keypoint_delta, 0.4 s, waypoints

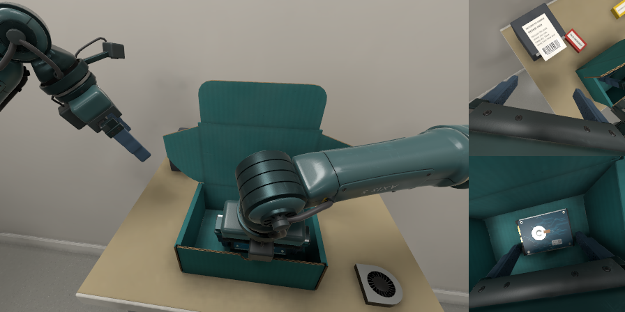R 44 356 229, 4 95 31, 99 0 -13, 110. L -199 224 366, 34 91 25, 60 0 -80, 110. Base. Camera 376, 0 58 81, 100 0 0

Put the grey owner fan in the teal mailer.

R513410493492500488494501512 L500500500 B500500500
